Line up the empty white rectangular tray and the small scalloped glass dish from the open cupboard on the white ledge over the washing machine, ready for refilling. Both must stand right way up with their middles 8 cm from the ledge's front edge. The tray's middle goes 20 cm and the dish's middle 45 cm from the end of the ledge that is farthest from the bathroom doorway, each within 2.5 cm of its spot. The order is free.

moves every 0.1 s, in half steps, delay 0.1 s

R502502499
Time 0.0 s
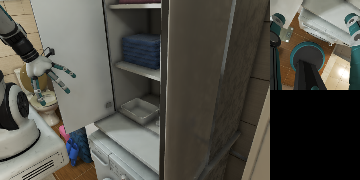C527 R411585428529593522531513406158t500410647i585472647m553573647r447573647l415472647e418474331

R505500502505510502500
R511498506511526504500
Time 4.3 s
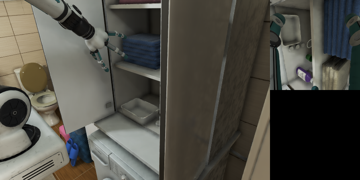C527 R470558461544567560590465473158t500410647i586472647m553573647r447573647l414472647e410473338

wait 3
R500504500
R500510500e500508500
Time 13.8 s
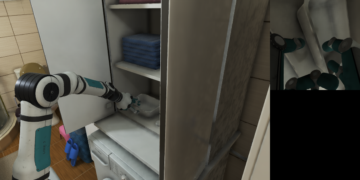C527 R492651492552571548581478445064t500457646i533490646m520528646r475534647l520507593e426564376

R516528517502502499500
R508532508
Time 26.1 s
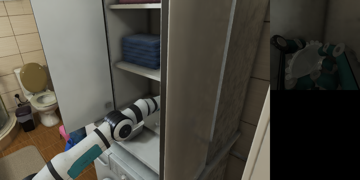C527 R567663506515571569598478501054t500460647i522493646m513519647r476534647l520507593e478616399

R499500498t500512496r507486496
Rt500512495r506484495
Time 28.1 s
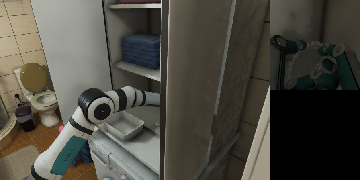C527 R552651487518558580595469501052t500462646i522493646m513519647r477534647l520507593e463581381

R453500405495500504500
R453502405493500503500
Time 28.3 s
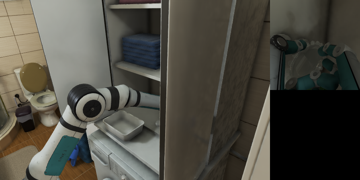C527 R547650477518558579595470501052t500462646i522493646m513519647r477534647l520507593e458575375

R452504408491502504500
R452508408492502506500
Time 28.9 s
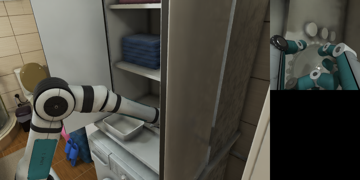C527 R532653447518564574596473500052t500462646i522493646m513519647r477534647l520507593e441563360

R467524434493502505500
R472526440493502503500
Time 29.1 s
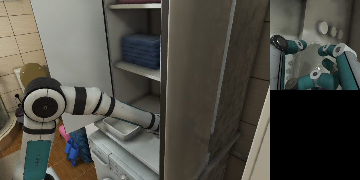C527 R527655439517566573597475500052t500462646i522493646m513519647r477534647l520507593e437561357

R475528447494502502500
R479528455495502504500
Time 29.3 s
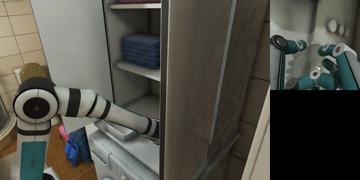C527 R524658432517568571597476500052t500462646i522493646m513519647r477534647l520507593e434560355

R482528462
R486526471496500502500
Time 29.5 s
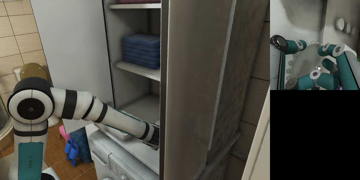C527 R522661427517569570597477499052t500462646i522493646m513519647r477534647l520507593e433560353

R489524479
R491524484498500501500
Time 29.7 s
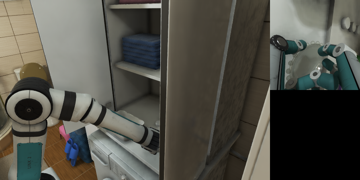C527 R520664424517570569597477500052t500462646i522493646m513519647r477534647l520507593e432560353

R496520491
R498512496
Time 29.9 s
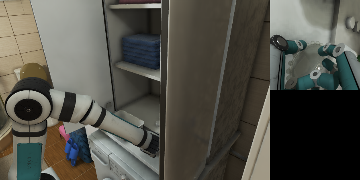C527 R519666422516571569597478500052t500462646i522493646m513519647r477534647l520507593e433560353

hold
hold
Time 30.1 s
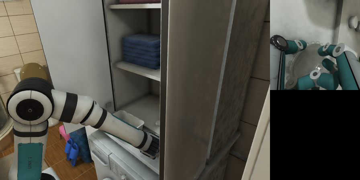C527 R519667422516571569597478500052t500462646i522493646m513519647r477534647l520507593e433560353

hold
hold
hold
R500502500
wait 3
Rt500477500r491513501
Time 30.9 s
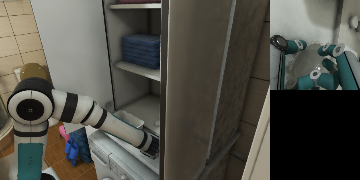C527 R519668422516571569597478500052t500462646i522493646m513519647r477534647l520507593e434560353

Rt500474500r490514501
Rt500473499r490515501
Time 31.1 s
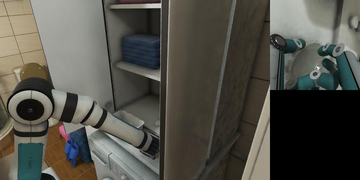C527 R519668422516571569598478500060t500453647i522493646m513519647r474536647l520507593e434560353

Rt500487499r492511499
Rt500498499r498503499
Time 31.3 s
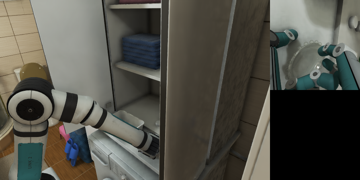C527 R519667422516571569598478500079t500437646i522493646m513519647r468546648l520507593e433560353

Rt500508500r500499499
Rr502497500
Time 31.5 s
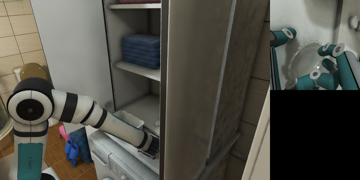C527 R519667422516571569598478500082t500436645i522493646m513519647r466549647l520507593e433560353

hold
Rt500502500r500499500
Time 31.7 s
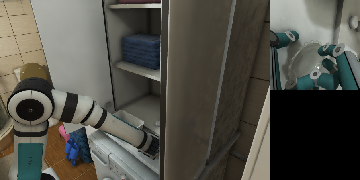C527 R519668422516571569598478500076t500442646i522493646m513519647r467547647l520507593e434560353

hold
hold
R498482494
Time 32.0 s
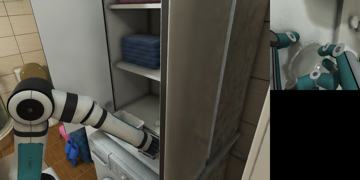C527 R519668422516571569598478500075t500443646i522493646m513519647r467546647l520507593e434560353

R497462488
R496448480
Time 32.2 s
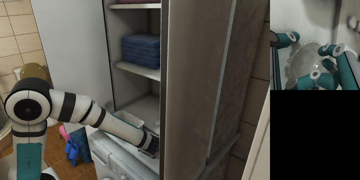C527 R519665421516571569597478500075t500443646i522493646m513519647r467546647l520507593e432560352

R495444472
R491442465
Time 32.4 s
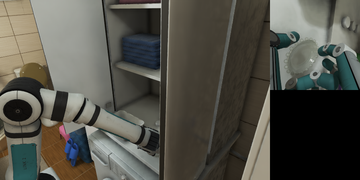C527 R518658418516571569597478500075t500443646i522493646m513519647r467546647l520507593e428559351

R491446463
R491452465
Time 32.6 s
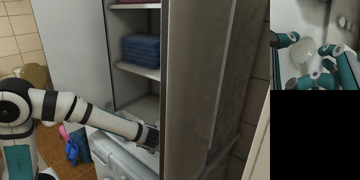C527 R517652414517571569597478500075t500443646i522493646m513519647r467546647l520507593e423558349

R495462472
R497480484
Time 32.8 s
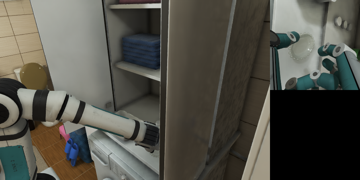C527 R516647411517571569597478500075t500443646i522493646m513519647r467546647l520507593e418558347

hold
hold
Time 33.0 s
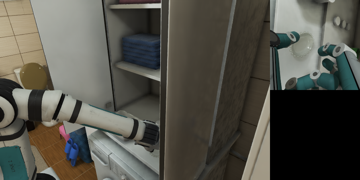C527 R516645409516571569597478500075t500443646i522493646m513519647r467546647l520507593e416557347

hold
hold
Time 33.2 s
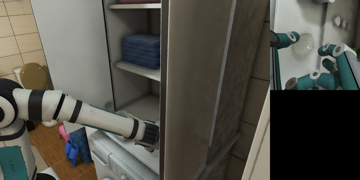C527 R516645410516571569597478500075t500443646i522493646m513519647r467546647l520507593e416557347

hold
hold
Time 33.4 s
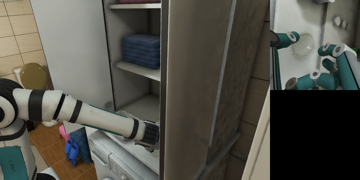C527 R516645410516571569598478500075t500443646i522493646m513519647r467546647l520507593e416557347

hold
hold
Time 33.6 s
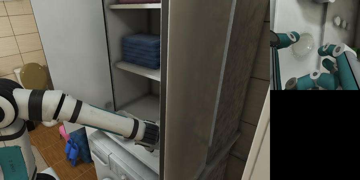C527 R516645410516571569597478500075t500443646i522493646m513519647r467546647l520507593e416557347

done
